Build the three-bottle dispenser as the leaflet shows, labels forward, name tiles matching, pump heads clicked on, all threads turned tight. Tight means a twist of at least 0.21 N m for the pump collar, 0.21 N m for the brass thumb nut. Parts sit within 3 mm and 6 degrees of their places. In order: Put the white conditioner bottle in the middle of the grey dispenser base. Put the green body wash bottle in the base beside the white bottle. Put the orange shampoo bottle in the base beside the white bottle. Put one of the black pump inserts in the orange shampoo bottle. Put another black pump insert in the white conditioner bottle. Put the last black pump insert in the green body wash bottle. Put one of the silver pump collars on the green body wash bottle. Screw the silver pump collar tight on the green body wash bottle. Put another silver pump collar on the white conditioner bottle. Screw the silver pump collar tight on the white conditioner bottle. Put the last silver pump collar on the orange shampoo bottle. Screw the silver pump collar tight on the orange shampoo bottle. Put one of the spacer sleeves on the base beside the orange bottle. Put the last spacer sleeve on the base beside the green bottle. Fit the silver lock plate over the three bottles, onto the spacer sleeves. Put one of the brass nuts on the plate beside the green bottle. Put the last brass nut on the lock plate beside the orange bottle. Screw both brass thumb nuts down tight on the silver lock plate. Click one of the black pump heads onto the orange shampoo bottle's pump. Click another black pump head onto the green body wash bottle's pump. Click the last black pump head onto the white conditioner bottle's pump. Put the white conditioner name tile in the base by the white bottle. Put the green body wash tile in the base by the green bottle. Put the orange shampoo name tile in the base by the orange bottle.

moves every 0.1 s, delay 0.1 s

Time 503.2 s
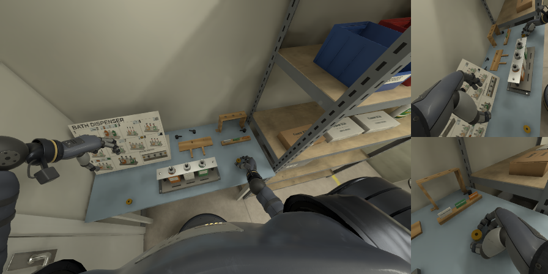C554 R552687338449569552572500570021t515522624i515572625m507544567r490541558l478541553e584623226 L414610304500600500448500415062t515492625i524415625m506415625r490460566l479461560e383603219

Rm499500505
R500496500m499501504r500500502l501499504
R500489500m500500502r500500502
R500484500m500500501r500500502
R500483500m500500501r500500502l500500501
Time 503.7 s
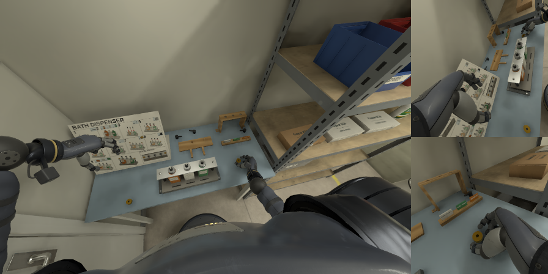C554 R552684338449569552572500570022t515521624i516573625m506543573r490540564l479539559e586623226 L414610304500600500448500415062t515492625i524415625m506415625r490460566l479461560e383603219

R500488499r500500502
R500494500
hold
hold
hold
Rt500499501i500502501m500500501
